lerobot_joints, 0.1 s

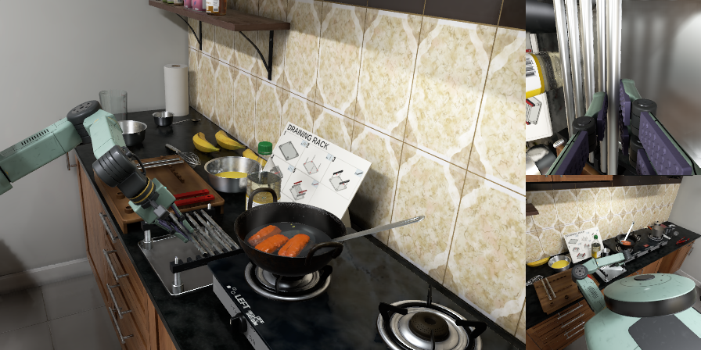R joints -14 112 83 109 105 95 -8, 698 -309 92, 61 3 -79, -79 -4 -61, 11. Torso joints 572. Base. Camera 364 -1333 699, 43 81 -39, 89 -46 4
{"j1.pos": -13.8, "j2.pos": 111.8, "j3.pos": 83.0, "j4.pos": 109.3, "j5.pos": 104.5, "j6.pos": 95.0, "j7.pos": -8.3, "grip.pos": 9, "t1.pos": 571.9, "forward.pos": 0.0, "left.pos": 0.0, "turn_left.pos": 0.0}

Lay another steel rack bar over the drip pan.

{"j1.pos": -13.8, "j2.pos": 111.6, "j3.pos": 83.3, "j4.pos": 109.6, "j5.pos": 104.8, "j6.pos": 94.8, "j7.pos": -8.6, "grip.pos": 5, "t1.pos": 571.9, "forward.pos": -0.1, "left.pos": 0.1, "turn_left.pos": 0.0}
